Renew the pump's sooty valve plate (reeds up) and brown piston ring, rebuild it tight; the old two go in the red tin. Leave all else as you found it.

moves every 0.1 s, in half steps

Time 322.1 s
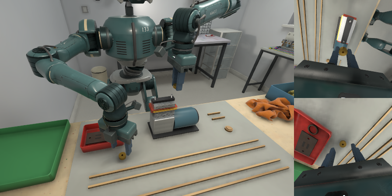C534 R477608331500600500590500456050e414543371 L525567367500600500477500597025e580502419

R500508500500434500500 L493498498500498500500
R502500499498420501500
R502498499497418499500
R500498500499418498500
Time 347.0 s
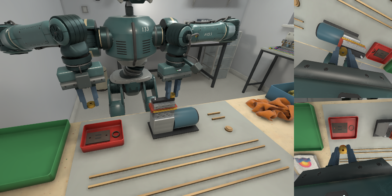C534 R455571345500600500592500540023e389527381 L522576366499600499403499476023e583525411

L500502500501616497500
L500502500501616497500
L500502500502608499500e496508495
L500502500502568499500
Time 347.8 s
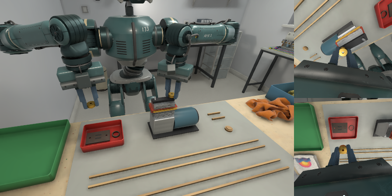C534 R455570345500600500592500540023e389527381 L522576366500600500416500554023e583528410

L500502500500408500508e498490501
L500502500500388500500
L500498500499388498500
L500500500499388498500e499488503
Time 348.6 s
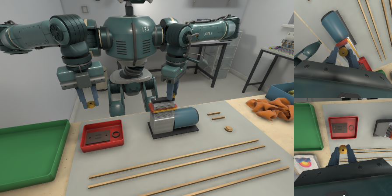C534 R455570345500600500592500540023e389527381 L522576366500600500450500413031e583524411

L500500500500388500500
L500502500500388500500e497484503
L499500498498388501500
L500498500497388499500
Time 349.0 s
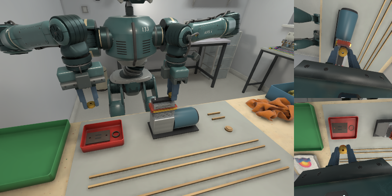C534 R455570345500600500592500540023e389527381 L522576366500600499529499404031e582520411

L501500502500388500500
L500500500500388500500e497484503
L499500498498386501500
L500498500498386501500
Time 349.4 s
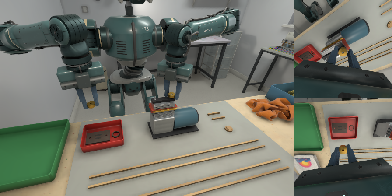C534 R455570345500600500592500540023e389527381 L522576366500600499590499456031e582518412

L500500500500388500500e498482505
L500500500500388500500
L500500500498388501500
L500500500498388501500e496480506
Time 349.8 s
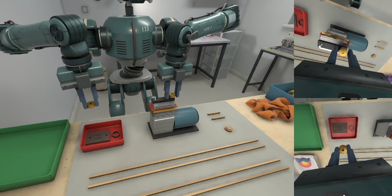C534 R455570345500600500592500540023e389527381 L522576366500600500593500535031e581515413

L500500500500388500500
L499498498498388501500
L500500500498388501500e494480507
L501500502498386501500
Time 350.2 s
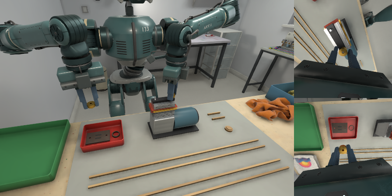C534 R455571345500600500592500540023e389527380 L522576366500600500538500593031e580510414

L498500501501394502500e491478505
L500500500501434502500
L502498499500474500500
L500500500
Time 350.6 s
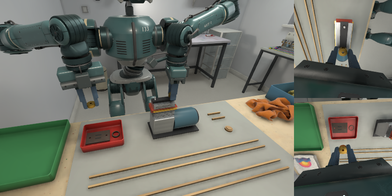C534 R455570345500600500592500540023e389527380 L522576366500600500498500600031e578507414

L500500500500500500483
L500502500
hold
hold
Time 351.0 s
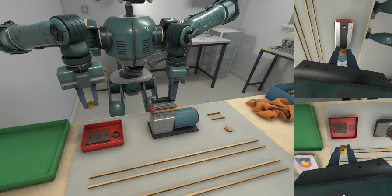C534 R455570345500600500592500540023e389527380 L522576366500600500498500600025e578507414

L500502500500508500500
L500502500500546500500
L500502500500588500500
L500502500500608500500e507518495
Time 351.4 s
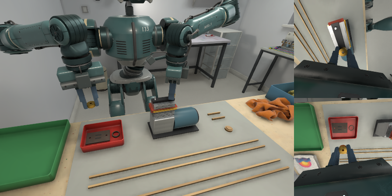C534 R455570345500600500592500540023e389527380 L522576366500600500539500592024e579510414

L500502500500612500500
L500502500500614500500
L501502502502614499500e507520495
L501502502502612499500
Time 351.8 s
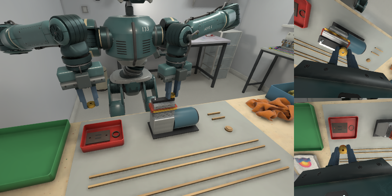C534 R455570345500600500592500540023e389527381 L522576366500600500594500534024e581513413

L501502502502612499500
L501502502502614499500e503516497
L501502502502614499500
L501502502501612497500
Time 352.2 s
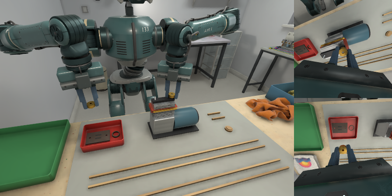C534 R455571345500600500592500540023e389527381 L522576366500600500589500455024e582517412

L501502502502612499500e502516495
L501502502502612499500
L501502502502612499500e501510497
L501502502502612499500
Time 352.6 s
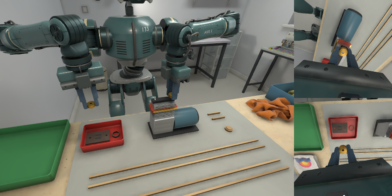C534 R455570345500600500592500540023e389527381 L521576366500600500538500407024e582520411

L501502502502614499500
L501502502502614499500e501514496
L501502502502614499500
L501502502502612499500
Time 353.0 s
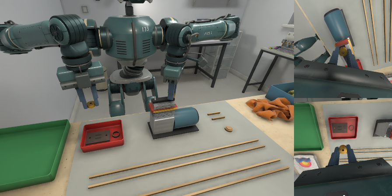C534 R455570345500600500592500540023e389527381 L521576366499600499449499414024e583523411

L503502501502612499500e499510496
L501502502501614497500
L501502502501616497500
L501502502502616499500e499510496
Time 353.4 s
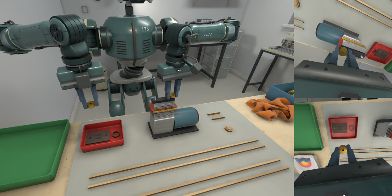C534 R455570345500600500592500540023e389527381 L521576366500600499403500477025e583526410

L502502499502616499500
L502502499502614499500
L500502500500606500500e499508498
L500502500500570500500
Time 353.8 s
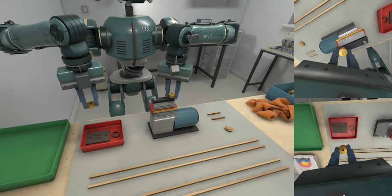C534 R455571345500600500592500540023e389527380 L522576366500600500414500551023e583528410

hold
hold
hold
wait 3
L500502500500522500500
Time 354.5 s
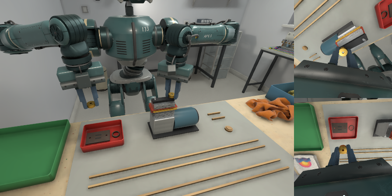C534 R455570345500600500592500540023e389527381 L522576366500600500417500555023e583528410

L500502500500538500500
L500502500500532500500
hold
hold
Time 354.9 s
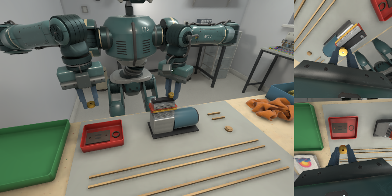C534 R455570345500600500592500540023e389527380 L522576366500600500427500568024e583529410

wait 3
L500502500500504500500
hold
hold
L500502500500462500510
L500502500499420498507e498490501
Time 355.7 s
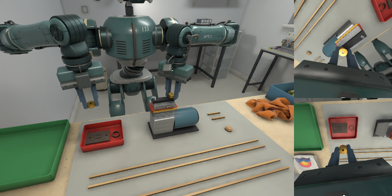C534 R455570345500600500592500540023e389527380 L522576366500600500421500561024e583529410

L500500500499400498500
L497500499498398501500
L499500498498398501500e501488504
L500500500500396500500
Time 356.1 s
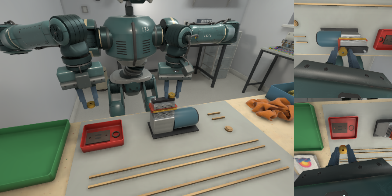C534 R455570345500600500592500540023e389527381 L522577366500600500400500492031e583526410

L500500500500396500500
L500500500500404500500e499488503
L502500499498438501500
hold
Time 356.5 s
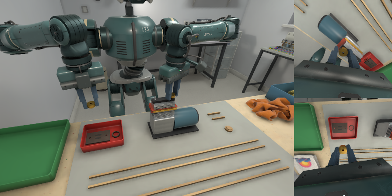C534 R455570345500600500592500540023e389527381 L522577366500600500423500437031e583524411

L500500500
L500500500502500499483
hold
hold
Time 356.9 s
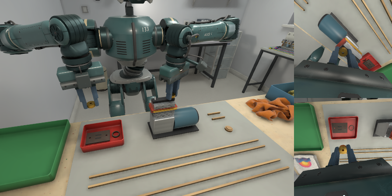C534 R455570345500600500592500540023e389527381 L522577366500600500426500433025e583524411

hold
L501500502499508498500
L501500502500538500500
L501500502500572500500
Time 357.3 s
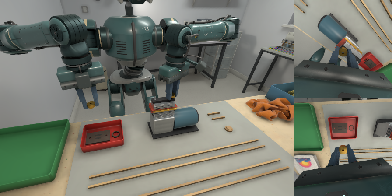C534 R455570345500600500592500540023e389527381 L522577366500600500420500440025e583525411

L501500502500592500500
L501500502502596499500e499506498
L502500499502594499500
L500500500502594499500
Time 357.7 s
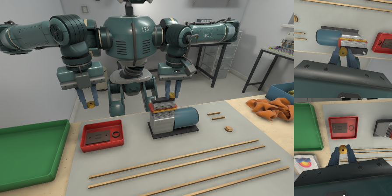C534 R455570345500600500592500540023e389527381 L522577366500600500400500501024e583527410

L501500502500596500500e499506498
L500500500500590500500
L500500500500558500500
L500500500500522500500
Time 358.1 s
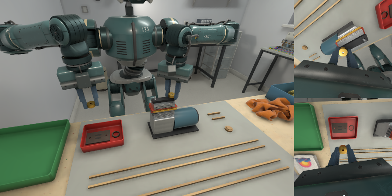C534 R455570345500600500592500540023e389527381 L522577366500600500416500554024e583528410

hold
hold
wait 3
L500500500500518500500
L500500500500534500500
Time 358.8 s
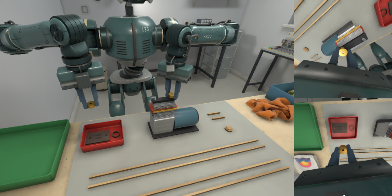C534 R455570345500600500592500540023e389527381 L522577366500600500421500561023e583528410

L500500500500530500500
hold
hold
hold
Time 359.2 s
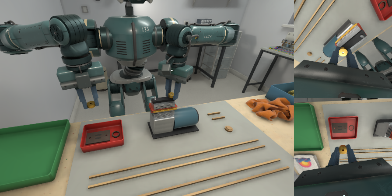C534 R455570345500600500592500540023e389527381 L522576366500600500428500569024e583529410

hold
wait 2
L500500500500504500512
hold
hold
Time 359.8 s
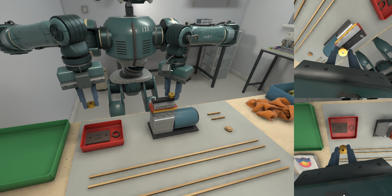C534 R455570345500600500592500540023e389527381 L522576366500600500429500570036e583529410

hold
L500494500
L500484500
L500466500500498500500
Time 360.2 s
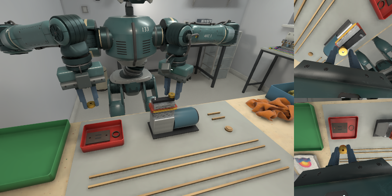C534 R455570345500600500592500540023e389527381 L522575366500600500429500571036e583528410

L504446501500492500500e498468505
R507500502500498500500 L518440502500484500540
R519498506500494500500 L540448505500476500540
R541498513500488500500 L563466504500470500540
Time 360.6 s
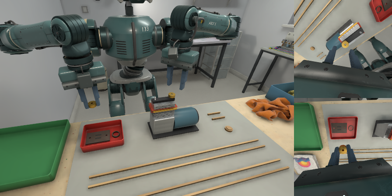C534 R457570345500600500591500541023e390527380 L526564367500600500422500563045e585523412

R564496519500480500500e544490482 L580480505500466500540
R584496525500474500500e560488478 L590494507500466500540
R593494528499472498500e569486479 L593504509500466500537
R596496529499470498500 L592512507500466500500
